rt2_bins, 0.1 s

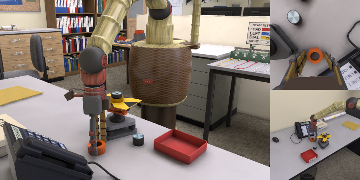R 808 68 28, -1 0 -100, 94 35 -1, 68. Camera 1400 479 441, -86 -40 -30, -42 91 0

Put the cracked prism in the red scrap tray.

0 128 128 135 128 128 128 123
